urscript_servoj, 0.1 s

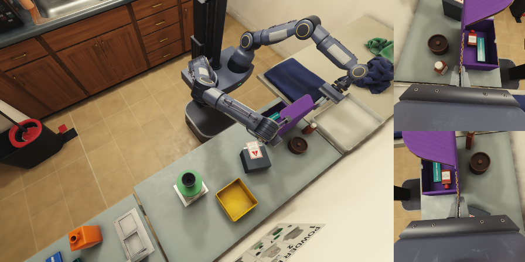R joints 19 53 50 47 -28 89 -75, 622 -172 169, 0 50 -87, 100 -1 0, 2. L joints -2 50 -13 49 31 86 -101, 626 147 151, -1 -66 -75, -100 1 0, 2. Torso joints 438. Base. Camera 734 -656 956, -38 24 -89, 56 83 -1
servoj([0.3327, 0.9294, 0.8642, 0.8186, -0.4908, 1.5498, -1.3022]) # right
rq_move(250) # right
servoj([-0.0350, 0.8718, -0.2340, 0.8525, 0.5419, 1.4989, -1.7647]) # left
rq_move(250) # left
set_torso([0.438])
set_base([0.000, 0.000, 0.0000])

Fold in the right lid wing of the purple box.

servoj([0.3689, 0.8795, 0.8614, 0.9222, -0.4735, 1.4619, -1.2085]) # right
rq_move(245) # right
servoj([-0.0554, 0.8087, -0.2475, 0.9708, 0.5548, 1.3975, -1.7279]) # left
rq_move(245) # left
